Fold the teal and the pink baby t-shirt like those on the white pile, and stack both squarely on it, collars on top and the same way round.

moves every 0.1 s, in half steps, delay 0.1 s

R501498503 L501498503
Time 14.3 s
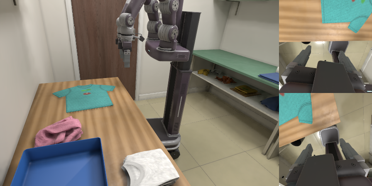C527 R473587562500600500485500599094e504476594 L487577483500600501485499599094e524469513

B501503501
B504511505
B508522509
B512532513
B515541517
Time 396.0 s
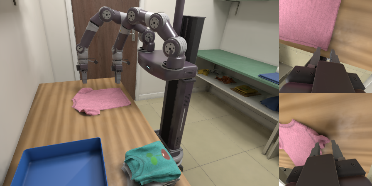C527 R412627522505597477464523591040e450516546 L469628528504597478464522591034e498514519

hold
hold
R503500499500500500497 L503502499
R507516503 L502516496
R510534506500500500497 L502530494
R508536506 L502534494500500500500
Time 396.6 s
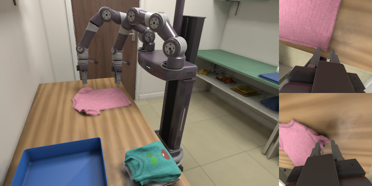C527 R412629522505597477465523591037e449517546 L469629528504597478464522591034e498516519

R506530502 L502530496
R506524500 L503522497
R504516500 L503518499
R503512499 L503514499
R503510499500500500494 L503510499500500500495
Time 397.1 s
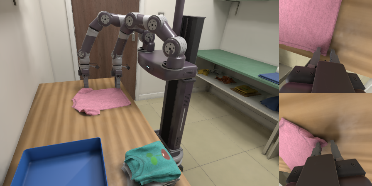C527 R413637523505597478464523591034e447523545 L469637527505597478464523591034e496522520

R503506499 L503506499
R503502497500500500493 L503506497500500500490
R502502494 L504508495
R503502493500500500494 L504506491500500500494
R504504491 L505506489
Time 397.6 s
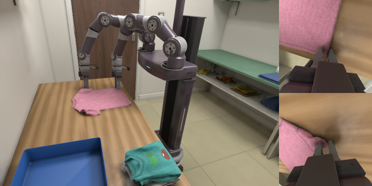C527 R414639523505597478464523591023e447524545 L469639527505597478464522591023e495523520

R505502489500500500491 L506506485498500499491
R505504487500500500491 L507506483498500499491
R505502489499500502495 L506506485497500501495
R504502491 L505506487497500501495
R503502493 L505506487498500499495
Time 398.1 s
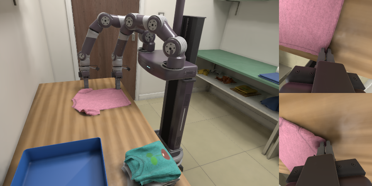C527 R414639521505597478464522591002e447524543 L470639526504598479464521591009e495522519

R502500494
hold
hold
hold
hold
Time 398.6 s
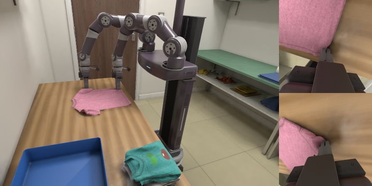C527 R415639520504597477464523591002e447524543 L470639525505598479464521591003e495522518

L502504494497500501500
hold
hold
R498480495505500504500 L503496493504500502500
R496458490508502508500 L505486489510500502500
R496448483509502510500 L504480491514500504500
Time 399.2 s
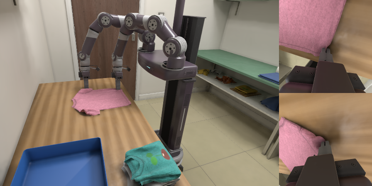C527 R414638520503598479464521591002e448523542 L470639524505598480464521591003e495522518

R500450480511500511500 L505480493514500504500
R500454478511500511500 L507482494513502501500
R501458477511502509500 L506484490514502502500
R504460469514502508500 L505486487516500509500
R507460462520500508500 L506486485516500513500
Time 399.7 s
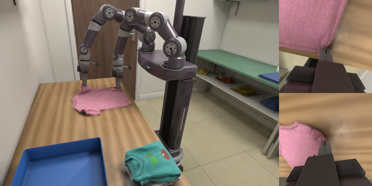C527 R413625514494599488464509593002e455512537 L471634522502600493465508593003e496514512

R513462453522500509500 L508488486518500514500
R516464446522502509500 L509490484517500516500
R518472447520502508500 L508492482515500515500
R516482450518502508500 L506494481514500514500
R517492449516502509500 L510496482514500514500
